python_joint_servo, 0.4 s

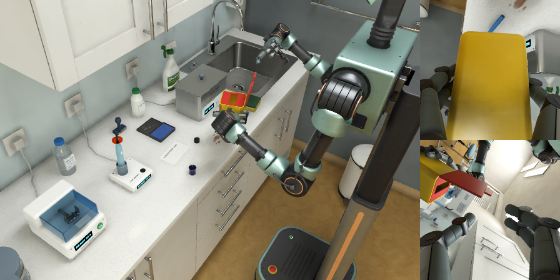R joints 21 17 98 112 -96 -102, 461 -99 375, -17 98 0, -63 -11 77, 44, tips 0 -31 145, 12 31 147, -12 30 147. L joints 2 7 110 61 -82 -149, 490 79 179, 31 -80 -51, 93 36 0, 87, tips 0 54 146, 12 -50 147, -12 -51 147. Torso joints 889. Camera -75 1165 1142, 39 -63 -67, -84 -55 4
right.servo_j([0.359, 0.299, 1.710, 1.951, -1.682, -1.775])
right.gripper.move(0.044)
right.move_thumb(0.000, -0.031, 0.145)
right.move_index(0.012, 0.031, 0.147)
right.move_middle(-0.012, 0.030, 0.147)
left.servo_j([0.032, 0.128, 1.916, 1.058, -1.432, -2.606])
left.gripper.move(0.087)
left.move_thumb(0.000, 0.054, 0.146)
left.move_index(0.012, -0.050, 0.147)
left.move_middle(-0.012, -0.051, 0.147)
torso.move(0.889)

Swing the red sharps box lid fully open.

right.servo_j([0.371, 0.324, 1.682, 1.974, -1.688, -1.789])
right.gripper.move(0.045)
right.move_thumb(0.000, -0.032, 0.146)
right.move_middle(-0.012, 0.031, 0.147)
left.servo_j([-0.181, 0.304, 2.137, 0.903, -1.056, -2.214])
left.gripper.move(0.072)
left.move_thumb(0.000, 0.027, 0.144)
left.move_index(0.012, -0.025, 0.145)
left.move_middle(-0.012, -0.026, 0.145)
